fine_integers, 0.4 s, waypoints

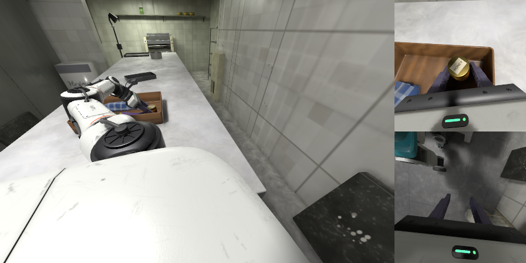R 320 -275 130, 0 0 -100, 100 0 0, 61. L 64 835 33, 63 10 -77, 16 -99 0, 64. Base. Head 72 38. Camera 97 82 443, 24 75 -62, 95 -31 0
32024,-27517,12965,22158,22259,-6,6093,6392,83460,3348,-28949,-2320,-10442,6432,0,0,0,12570,6629

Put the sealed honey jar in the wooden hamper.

31961,-27620,12966,22151,22235,-76,6018,5754,83452,4046,-28799,-2425,-10591,6832,10,7,0,12567,6629
